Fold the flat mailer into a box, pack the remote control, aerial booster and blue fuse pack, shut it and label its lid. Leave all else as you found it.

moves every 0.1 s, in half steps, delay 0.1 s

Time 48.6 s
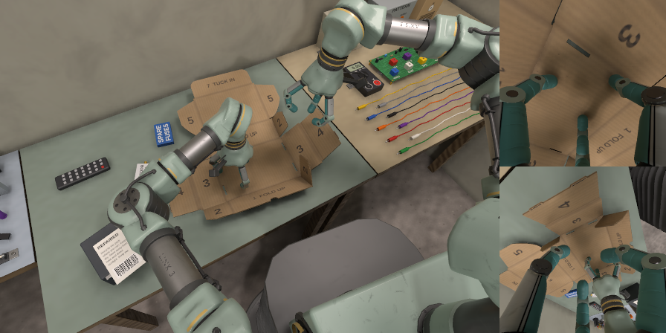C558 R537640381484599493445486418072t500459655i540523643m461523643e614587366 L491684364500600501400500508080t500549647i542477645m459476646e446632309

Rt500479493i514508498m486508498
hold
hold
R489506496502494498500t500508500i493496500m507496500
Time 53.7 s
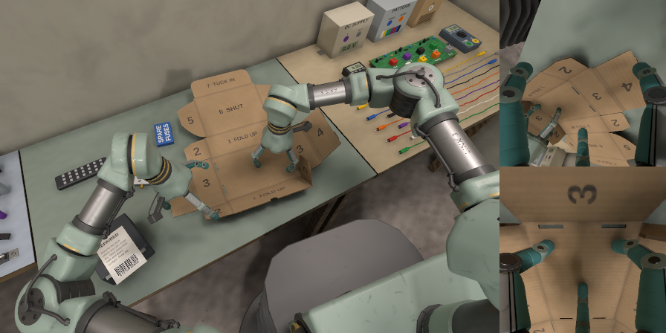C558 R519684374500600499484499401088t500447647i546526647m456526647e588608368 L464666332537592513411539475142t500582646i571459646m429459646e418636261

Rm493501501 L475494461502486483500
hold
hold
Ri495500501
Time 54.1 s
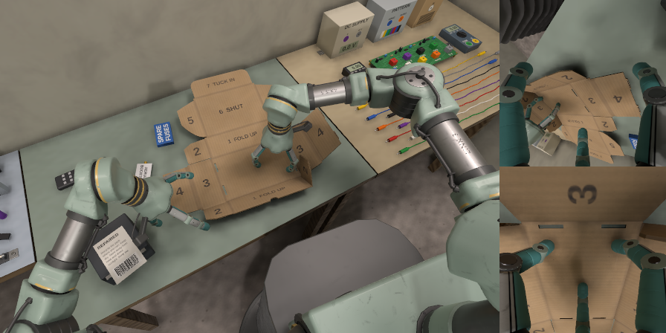C558 R519684374500600499484499401088t500447647i546526647m456526647e588608368 L460665326544588517417547469142t500582646i571459646m429459646e416637252

Rm492502500
hold
hold
hold
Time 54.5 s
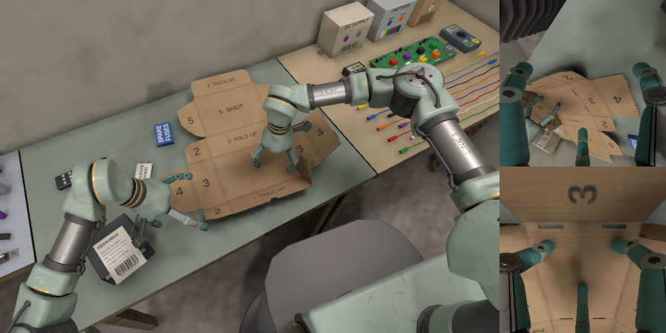C558 R519684374500600499484499401090t500447646i546526647m454526646e588608368 L460665325544588517418548469142t500582646i571459646m429459646e416637252

hold
Rm495501501 L502500502
Rm496501501
Ri494500501m497501501
Rt500500501 L502498502
Rm498501501
hold
R503518497502500500500m499500501 Lt500499501i499500500m501500501
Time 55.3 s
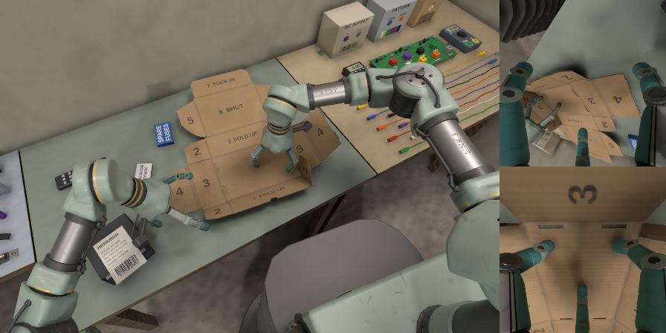C558 R519684374500600499484499401091t500448647i546526647m452527647e587608368 L460665326544588517418547469142t500582646i571459646m429459646e416637252

Lt500487506i493503504m507504504
Rt500500499 Lt500454511i473513510m526515510
Rm500500501 Lt500424504i452524509m544526510
Ri493500500 Lt500406483i453523506m544526506
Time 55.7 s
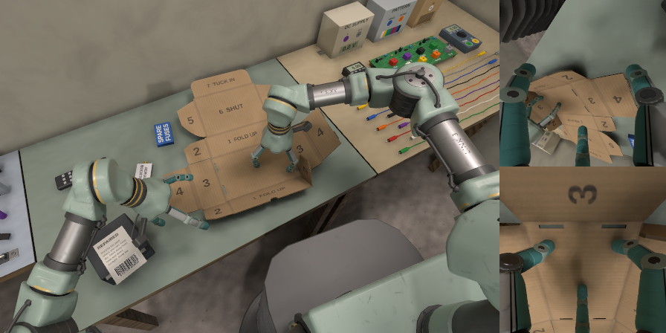C558 R519684374500600499484499401091t500448647i546526647m452527647e587608368 L460665326544588517418547469111t500555656i558465653m442466653e416637252

Rm501500501 Lt500428474i468515501
hold
Rm502500501 Lt500490493i492504499m509506499
Lt500503503i493505496m508505496
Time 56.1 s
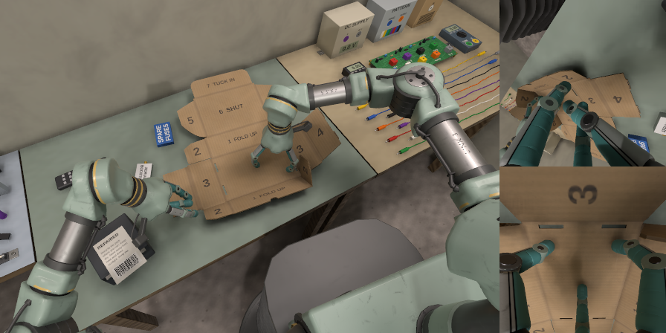C558 R519684374500600499484499401091t500448646i546526646m452527647e588608368 L460665326544588517418547469037t500472635i520483656m477487657e416637252

Rm503500501 Lt500510507i491508485m509505485
Lt500522511i494508466m506503466
Rt500500501i492499501m504500501 Lt500523509i504502458m497498458
Lt500520506i508497470m492495468
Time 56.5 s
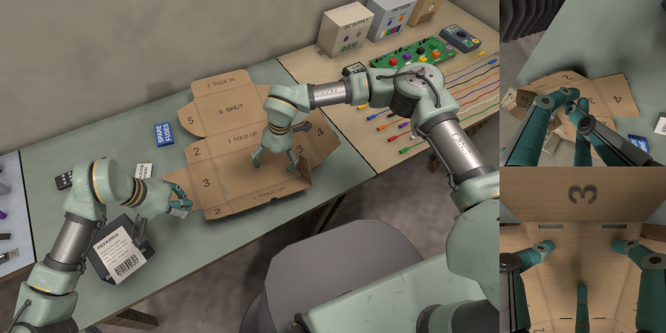C558 R519684374500600499484499401091t500448646i546526646m452527647e588608368 L460665326544588517418547469010t500480640i507494641m491495642e416637252

Lt500516507
Rm505499501 Lt500510504i503497496m497497496
Ri491499501 Lt500504501i502499497m499499497
Rt500499500m506499501 Lt500503501i502499496
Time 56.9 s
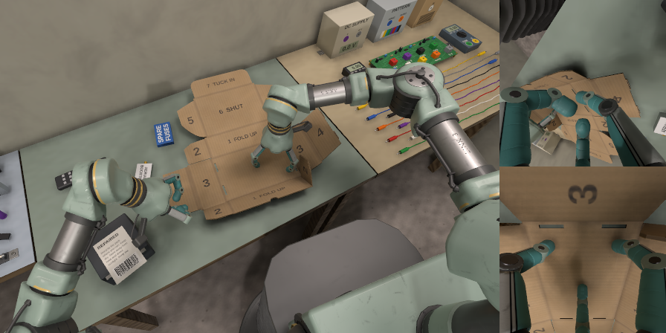C558 R519684374500600499484499401090t500448647i546526646m453527647e588608368 L460665326544588517418547469010t500497646i515491612m484491610e416637252

R504514499
R504508499
R504504499t500502499i493498500m505498500
R504500501t500506499i491495499m509496499
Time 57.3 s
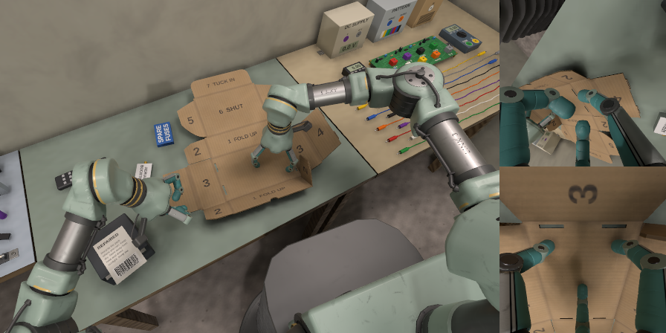C558 R519684374500600499484499401089t500448647i544526647m453527647e588608368 L460665326544588517418548469010t500500647i517490608m484491608e416637252

R509498502t500500499i501500500m502499500
R511496506t500498500
R514496507i505502500
R516496509i505502500
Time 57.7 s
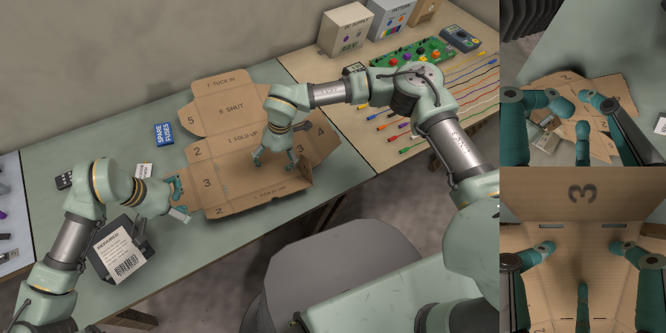C558 R520684375500600500484500401087t500448646i544526647m455526647e588608368 L460665326544588517418547469010t500500647i517490608m484491608e416637252

R519498512i502501500
R524498517
R535498519i499500500
R544498521
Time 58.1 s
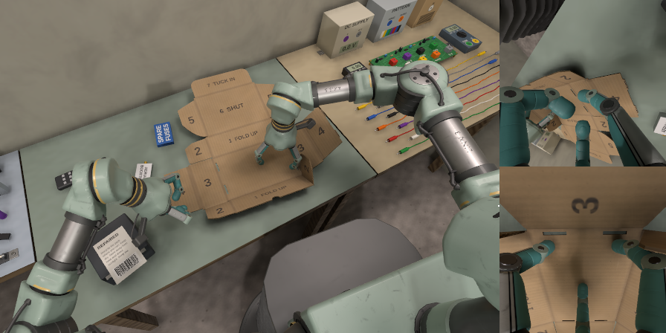C558 R523684377500600500484500401089t500448646i546527647m455526647e590608368 L460665326544588517418548469010t500500647i517490608m484491608e416637252

R549498520
R549498520
R544498515
R539498512
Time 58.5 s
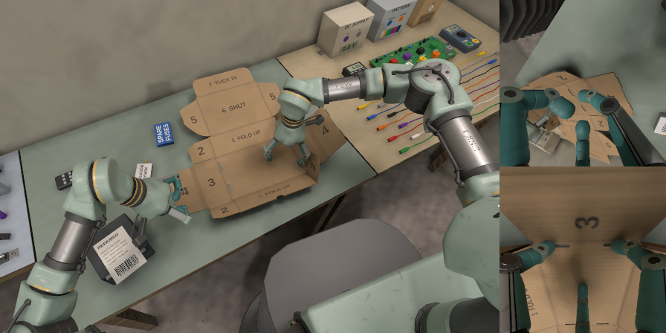C558 R529684381500600500484500401088t500449646i545527647m455526647e596607369 L460665326544588517418548469010t500500647i517490608m484491608e416637252

R530500508t500498501
R524500507
R517500504
Rt500497500
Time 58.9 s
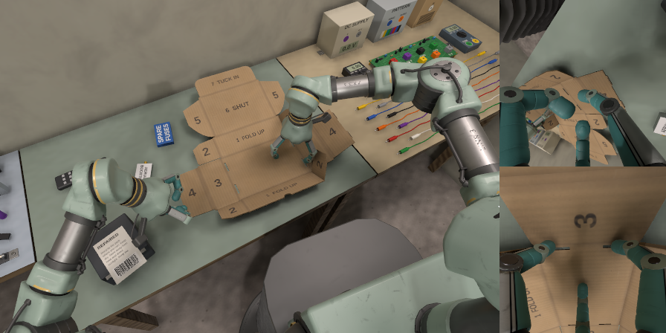C558 R534684382500600501485501401088t500449647i545527647m455526647e601607370 L460665326544588517418547469010t500500647i517490608m484491608e416637252

R503500497
R496500493
R492500490
R487500487
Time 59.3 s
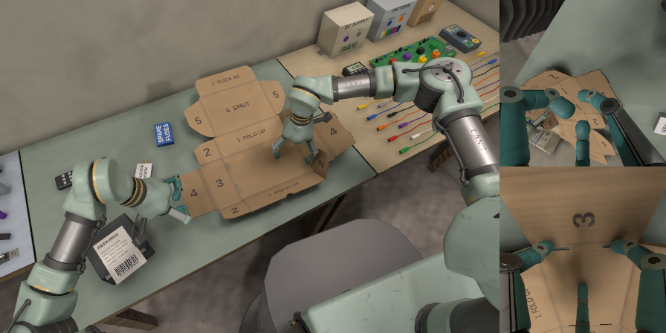C558 R534684382501600500484501401090t500446647i545527647m455526647e601607369 L460665326544588517418547469010t500500647i517490608m484491608e416637252

R482500484
R482500484
R482498485t500501500
R487498487t500502500
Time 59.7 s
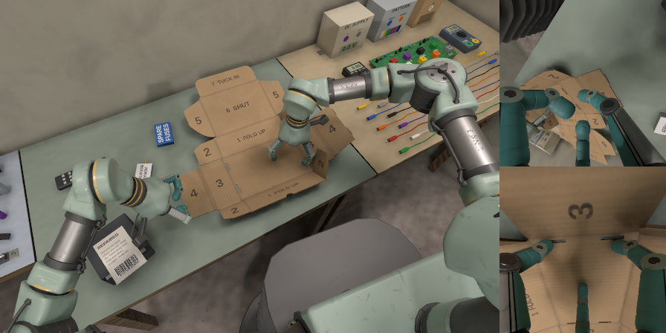C558 R531684380500600500484500401089t500446647i545527647m455526647e599607369 L460665326544588517418548469010t500500647i517490608m484491608e416637252

R490500490m499501500
R492502492
R496504493
R499508496
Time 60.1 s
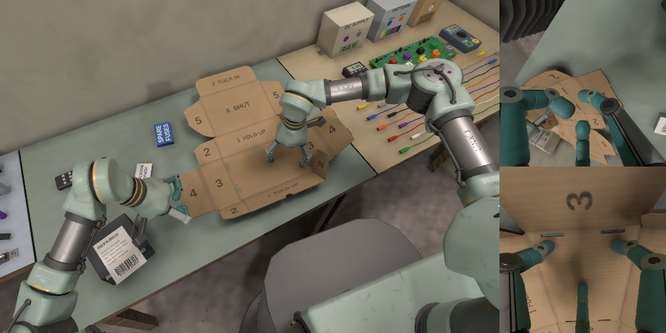C558 R529684378500600500484500401088t500448647i545527647m456525646e597607369 L460665326544588517418547469010t500500647i517490608m484491608e416637252

R502514498m498502500
R502518498
Rm497502500
Ri499499501m497503501
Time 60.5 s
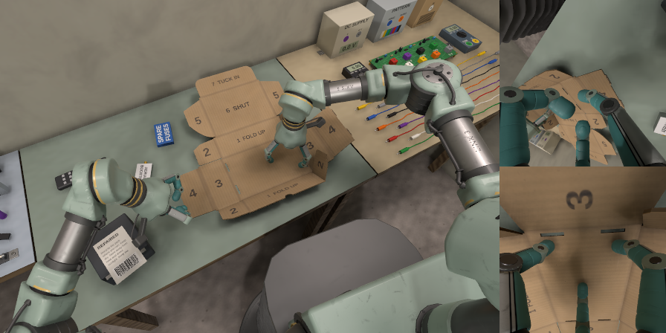C558 R529685378500600500484500401088t500448647i546526646m456525646e597608369 L460665326544588517418547469010t500500647i517490608m484491608e416637252

Rm496503501
hold
Rm495503501
Rm495504501
Ri498499501 L508504498
Rm494504501 L516514498500498500500
L534532495500496500500
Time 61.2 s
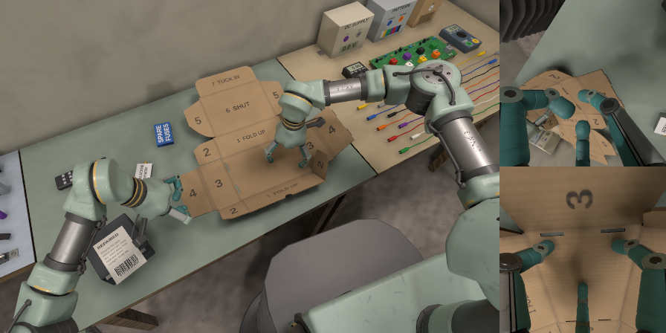C558 R529685378500600499484500401088t500448647i546526646m456525646e597608369 L460666326544588517418547469010t500500647i517490608m484491608e416637252

Rm493505502 L552552493500494500500
Ri497499502 L564566492500494500500
L570572491500494500500
Rm492505501 L564564492500494500500
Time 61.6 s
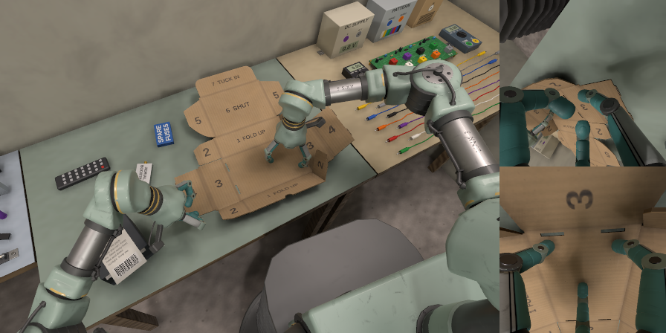C558 R529684378500600499484499401088t500448647i546526646m456525647e597608369 L467673325544588518419547467010t500500647i517490608m484491608e418642251

L554554492
Rm492506501 L546540496
Ri497499501m491506501 L541530499
L540520503
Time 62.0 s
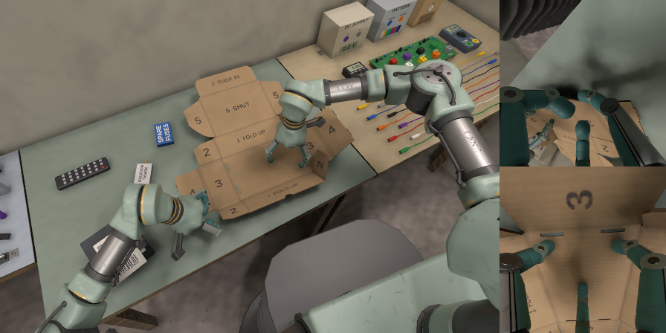C558 R529684378500600499484499401088t500448647i546526647m456525647e597608369 L476683324543588519419548465010t500500647i517490608m484491608e421649252

Rm491506500 L541512509
Rm490506500 L538504512
Rm491506500 L536500513
L529498512
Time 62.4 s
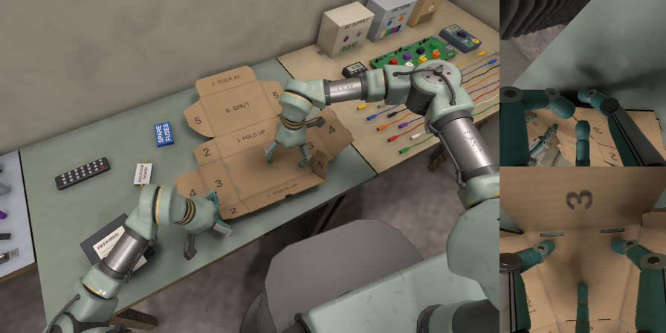C558 R529684378500600499484499401090t500448647i546526647m453527647e596608369 L482684325543588519419547465010t500500647i517490608m484491608e423653256

Ri497499500 L525496511
L519492512
Rm497503500 L511488512
Rm498502501 L505484513
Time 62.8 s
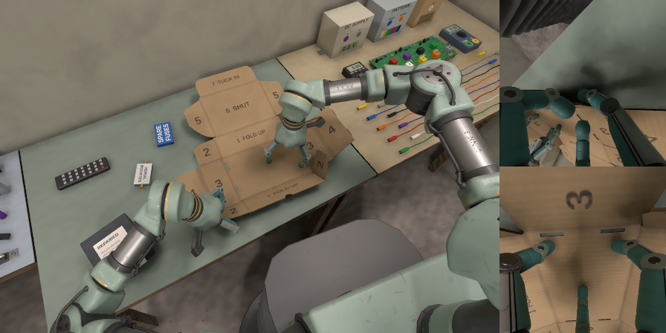C558 R529684378500600499484499401092t500448647i546526646m451528647e597608369 L486684327543588519419548465010t500500647i517490608m484491608e424654260

L499480513
Ri496499501m499501501 L498474517
Rm500501501 L497470525t500499499
Rt500499500m500500501 L500464535
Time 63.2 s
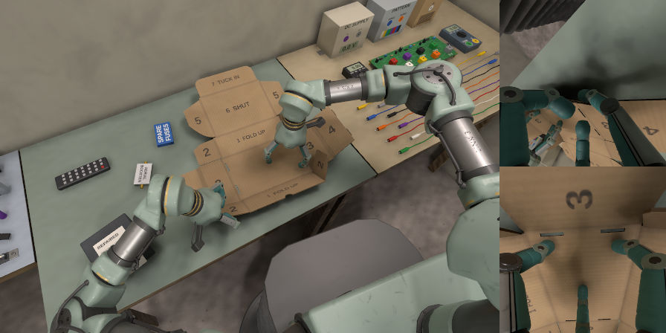C558 R529684378500600499484499401092t500448647i546526646m451528647e597608369 L485681329543588519419548465010t500501647i517490608m484491608e424653262

Rm501500501 L501464543
Rm502500501 L508464547
L517466548
Rm503499500 L528472551
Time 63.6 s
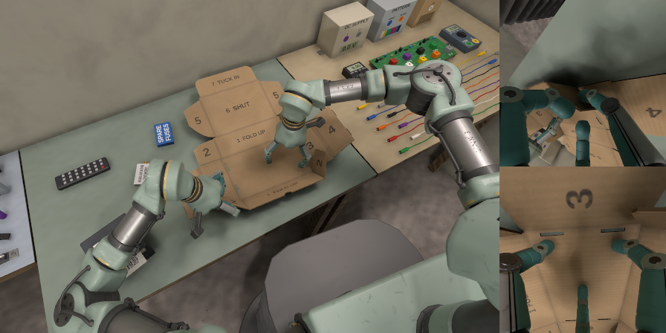C558 R529684378500600499484499401092t500447647i546526646m452528647e597608369 L486675336544588519419548465010t500501647i517490608m484491608e425650270

Ri495500501 L538482553t500498500
Rm504498500 L549492555
Ri494500501 L560504550
Rt500501500m505498501 L568514540
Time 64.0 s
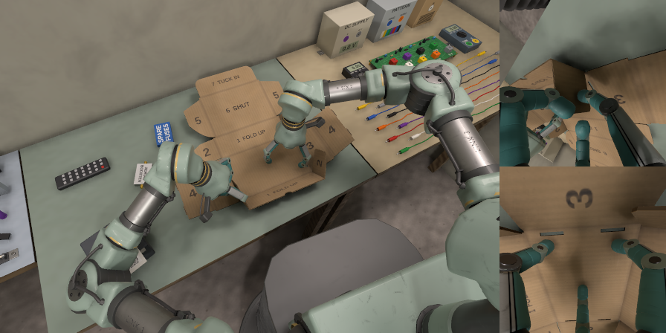C558 R529685378500600499484499401092t500447647i547526646m452528646e596608369 L492674344543588519419547465010t500499647i517490608m484491608e430649281

L568522528
Ri493500501m506497501 L563528515
Rm507497501 L554528504t500500499
L541524499
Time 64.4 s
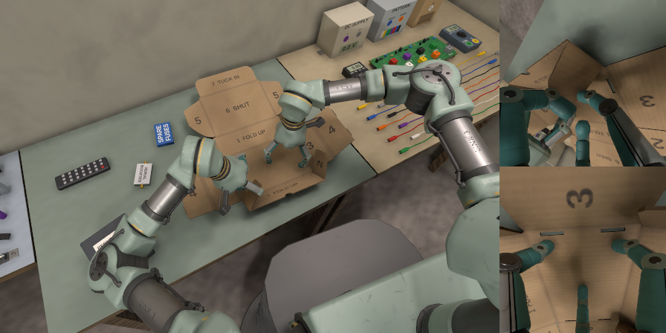C558 R529684378500600499484499401092t500447646i547526646m452528646e596608369 L501677348543588519419547465010t500499647i517490608m484491608e435652286

Rm508496501
Ri492500501 Lt500501500
Rm509496501 L508506498498500500500
L504504499
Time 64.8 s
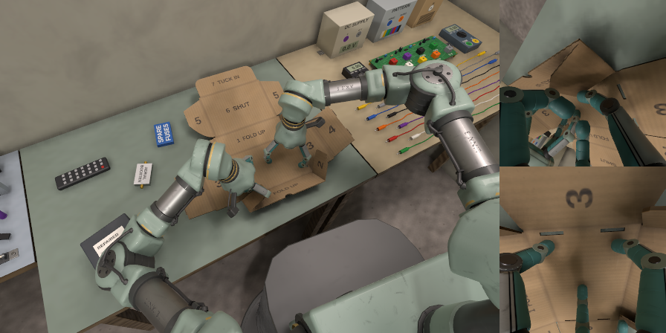C558 R529684378500600499484499401091t500448646i547526647m452527647e596608369 L504679348543588520419547465010t500499646i517490608m484491608e437654288

Ri492501501m510496500 Lt500501501
Rm510496500
Ri491501501m511496500 L500494500
L489484498t500501501
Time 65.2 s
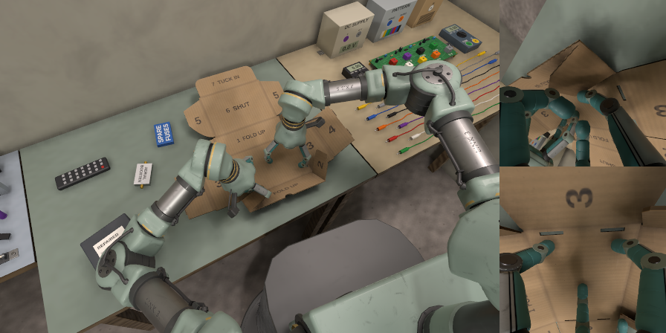C558 R529684378500600499485499401088t500448646i546525647m455526646e596608369 L504679348543588519419547464010t500499646i517490608m484491608e437654288

Ri491502501 L474470495
L453462490t500501501
Rt500499500m506497501 L438460479
Rm505497501 L431470468
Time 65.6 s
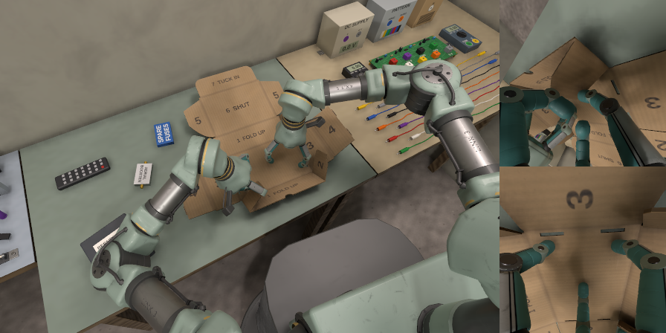C558 R529684378500600499484499401087t500448646i546526647m457526646e596608369 L500675348543588519419547464010t500500647i517490608m484491608e435652287

Rm504497501 L434482463
L439490466t500499499
Ri491501500m503498500 L445496475502500500500
L449498491504500501500
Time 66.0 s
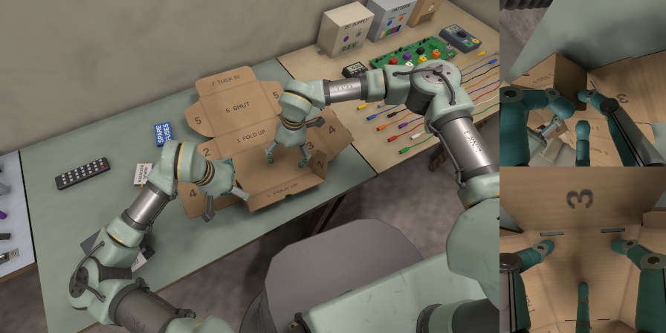C558 R529684378500600499485499401087t500447646i546526647m457526647e596608369 L490673342543588519419547464010t500500647i517490608m484491608e429649279

Rm502498501 L452502506507500503500
L454504523507500505500
Rm501499501 L453508537510500506500
Ri494500501m500499501 L442510554514500507500
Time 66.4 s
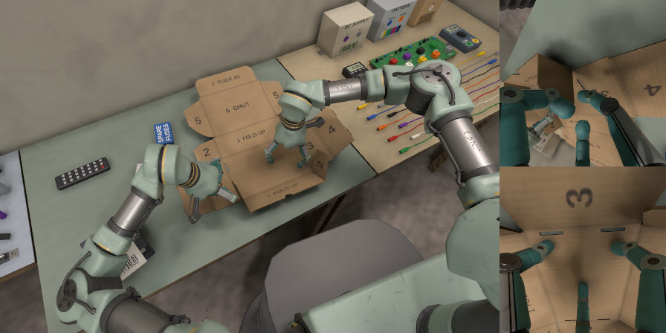C558 R529684378500600499485499401086t500447646i543527646m458525646e596608369 L482673343542588522419547466010t500500647i517490608m484491608e426647274

Ri495499501 L432514570518500508500
Rm499500501 L417516586523500511500
Ri496499501 L410518594525500511500
Rm498500501 L407520598527500512500
